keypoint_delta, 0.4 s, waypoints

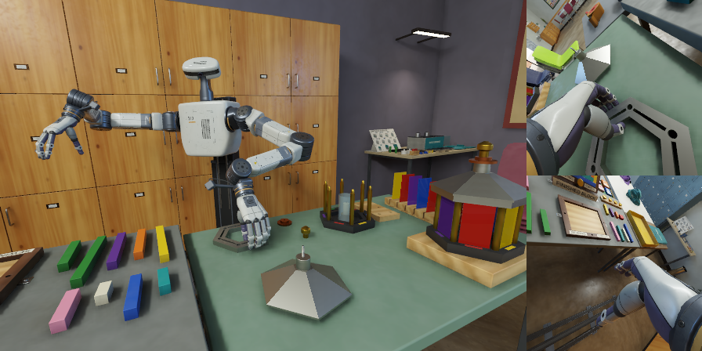R -734 86 906, 0 100 0, -36 0 -93, 96, tips 15 -12 123, 21 106 124, 4 106 125, -13 107 122, -28 104 102. L -55 350 691, 0 100 0, -43 0 90, 34, tips 15 -21 124, 21 -71 126, 4 -71 125, -12 -71 122, -28 -73 109. Base. Camera 368, -1 21 98, 100 4 0

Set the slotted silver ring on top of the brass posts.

L500503500508500485493500516t500486497i499508498m500504499r500504500l500506500 B500500500
